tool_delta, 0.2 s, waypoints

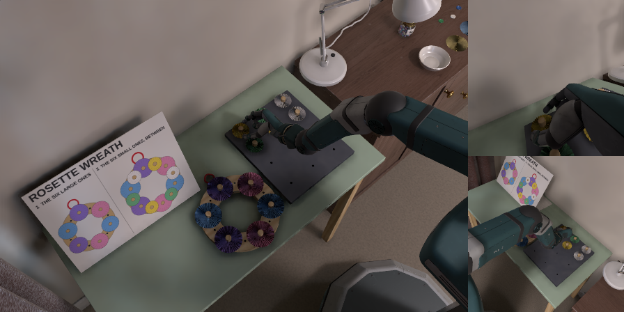R 32 1270 809, -82 58 1, 1 0 100, 26, tips 16 18 124, 15 75 126, 6 44 74. Base. Camera 2132, 0 87 49, 100 1 0

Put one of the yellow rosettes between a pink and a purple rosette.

R498505505500500500493t500505500i500495500m500500500 B500500500
